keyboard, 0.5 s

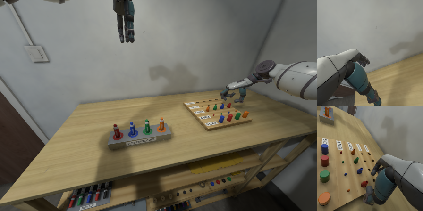R 500 357 650, -1 100 -1, -87 0 50, 25, tips 24 27 133, 25 90 135, 9 54 93. L -136 -14 555, 0 100 0, 41 0 -91, 119, tips 22 14 152, 30 -130 154, 6 -130 154. Base. Camera 1262, 0 52 86, 100 0 0

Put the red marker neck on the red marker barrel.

R> d1 f6 w1
